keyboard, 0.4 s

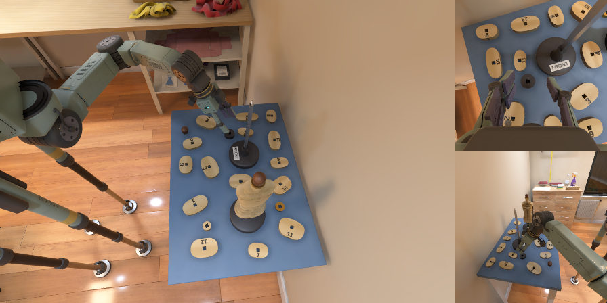R 5 640 502, 47 88 -10, -21 0 -98, 60. Base. Camera 1518, 1 86 51, 100 -1 0

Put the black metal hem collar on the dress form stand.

> d6 f26 w5
